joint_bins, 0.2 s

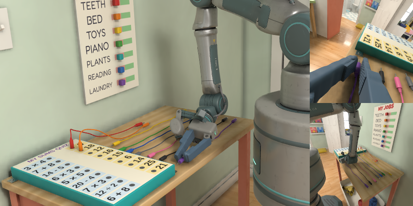R joints 44 67 121 72 63 -14, 388 -53 24, 34 85 -41, 94 -33 9, 10. Torso joints 179. Base. Camera 187 1064 535, 23 -93 -29, -97 -22 -5

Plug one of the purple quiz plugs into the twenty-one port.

120 107 143 135 108 142 0 128 128 128 128
